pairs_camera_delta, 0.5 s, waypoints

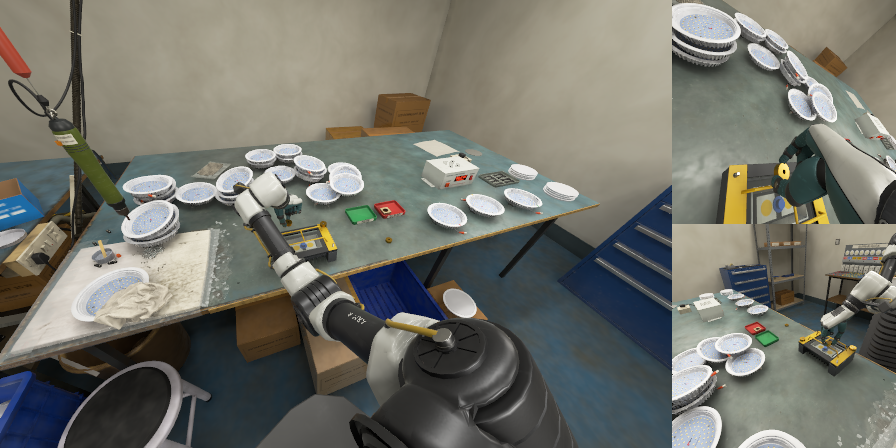R -173 -12 779, -5 75 66, 20 -64 74, 9, tips 15 31 124, 16 64 125, 6 45 63, -10 43 56, -22 42 51. Base. Head -45 38. Camera 643, 5 -75 -66

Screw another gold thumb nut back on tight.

position x=-49 y=+20 z=+1 rotation rx=-0.2 ry=+2.6 rz=+2.3 grip=-9 thumb thumb_x=+1 thumb_y=+6 thumb_z=-2 index index_x=+0 index_y=-7 index_z=-2 middle middle_x=+0 middle_y=+0 middle_z=+0 ring ring_x=+0 ring_y=+0 ring_z=+1 little little_x=+1 little_y=+0 little_z=+0 | base forward=+0 left=+0 turn_left=+0.0
